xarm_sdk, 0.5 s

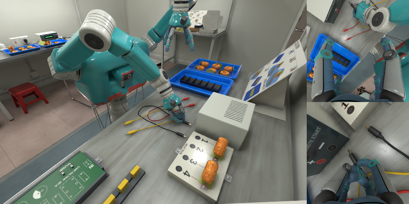R 536 0 11, 61 6 -79, -78 -9 -62, 0, tips 0 15 99, 7 0 121, 0 -15 78, -8 0 121. L 402 118 294, 0 0 -100, 0 -100 0, 126, tips 0 73 123, 73 0 123, 0 -73 123, -73 0 123. Base. Camera 798 -442 469, -58 58 -58, 72 69 -2
right.set_servo_cartesian([536.3, 0.2, 11.3, -141.9, -0.8, -83.8])
right.set_gripper_position(0)
right.move_thumb(0.0, 14.7, 99.0)
right.move_index(7.4, 0.0, 120.8)
right.move_middle(0.0, -14.5, 78.2)
right.move_ring(-8.3, 0.0, 120.9)
left.set_servo_cartesian([402.4, 117.7, 294.1, 180.0, 0.1, 0.0])
left.set_gripper_position(850)
left.move_thumb(0.0, 72.7, 123.1)
left.move_index(72.8, 0.0, 123.1)
left.move_middle(0.0, -72.8, 123.1)
left.move_ring(-72.8, 0.0, 123.1)
base.move(0.0, 0.0, 0.0)

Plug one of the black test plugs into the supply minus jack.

right.set_servo_cartesian([534.6, 19.3, 37.4, -142.5, 0.1, -82.5])
right.move_thumb(0.0, 23.2, 85.1)
right.move_index(-6.2, 0.0, 112.1)
right.move_middle(0.0, -17.2, 79.4)
right.move_ring(5.3, 0.5, 112.8)
left.set_servo_cartesian([402.0, 117.7, 294.1, 180.0, 0.0, 0.0])
